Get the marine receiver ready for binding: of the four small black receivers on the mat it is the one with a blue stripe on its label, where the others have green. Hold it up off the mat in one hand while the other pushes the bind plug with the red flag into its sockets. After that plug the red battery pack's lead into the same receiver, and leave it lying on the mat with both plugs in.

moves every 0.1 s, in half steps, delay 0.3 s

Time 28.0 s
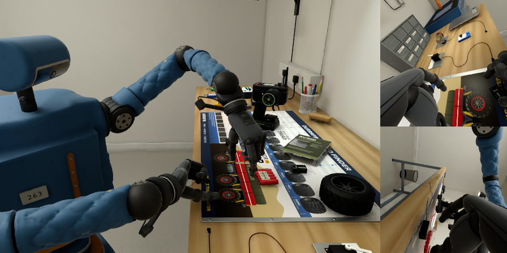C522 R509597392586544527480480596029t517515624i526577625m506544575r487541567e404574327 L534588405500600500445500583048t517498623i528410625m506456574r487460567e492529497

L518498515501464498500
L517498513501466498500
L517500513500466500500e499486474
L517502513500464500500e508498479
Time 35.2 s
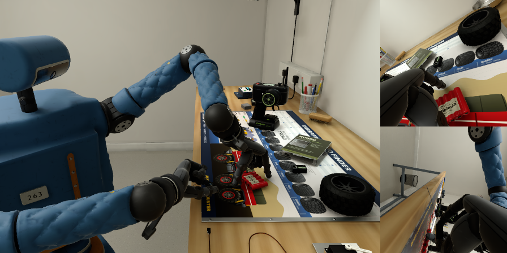C522 R509596391584544532474481595010t512529623i525566625m506545563r486542557e405574329 L541604412500600500412500453067t517512622i528400625m506457574r487459567e500527472

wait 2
L497482501t500492502i500499500
L499468504500498500500t500486502i499505500
L504460523500488500500t500484499i499510500
L510460548500478500500t500488495i499510499
L519466571500474500500t500489489i499509494
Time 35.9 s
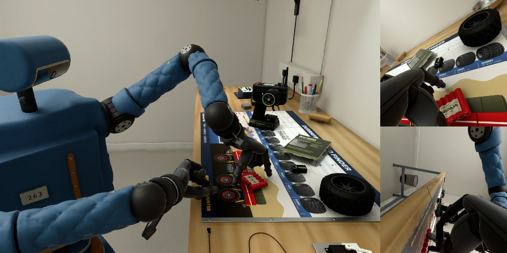C522 R509596391584544532474481595010t512529623i525566625m506545563r486542557e405574329 L541601412500600500412500453065t517509623i529399625m506457574r487459567e499527472

L523476581500474500500t500488486i499511487
L526486586502476501500t500489489i499511485
L525492588502478501500t500490494i499510490
L523496587502478501500t500491498i499510496
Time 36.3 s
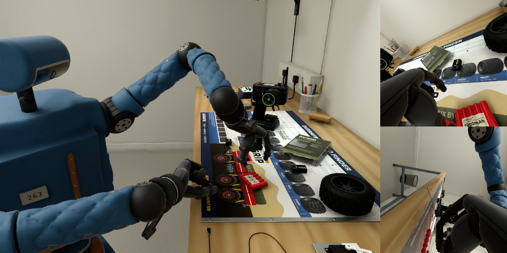C522 R509596391584544532474481595010t512529623i525566625m506545563r486542557e405574329 L545594426500600499422500438035t517488614i527417619m506457574r487459567e497526482

L523500587501478498500t500488500i499510499
L525504588501478498500t500491500i499512500
L526508586502476501500i499505500
L521516580502474501500t500497500i499505500
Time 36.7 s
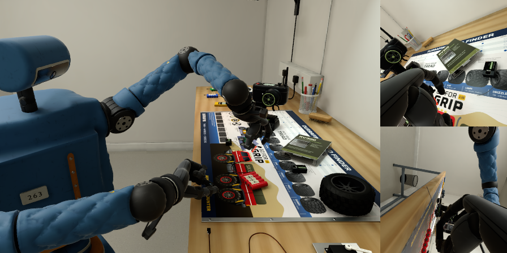C522 R509596391584544532474481595010t512529623i525566625m506545563r486542557e405574329 L551594445500600500433499426016t517476608i526430609m506457574r487459567e496532495

L517526570503474499500t501504499i500504498r500500499
L512532549501482498500t500505500i500502500r500501500
L507532528t500499500
L500518513
